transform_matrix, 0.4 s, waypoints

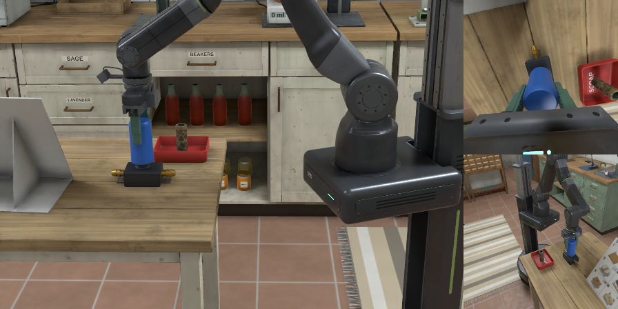R 562 -213 124, 0 0 -100, -47 -88 0, 53. Camera 853 1530 798, -26 -88 -38, -96 29 -2
matrix: 0.883 -0.470 0.000 0.562 -0.470 -0.883 0.002 -0.213 -0.001 -0.002 -1.000 0.124; gripper: 0.053

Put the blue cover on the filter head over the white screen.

matrix: 0.883 -0.470 -0.001 0.562 -0.470 -0.883 0.003 -0.213 -0.002 -0.002 -1.000 0.114; gripper: 0.044
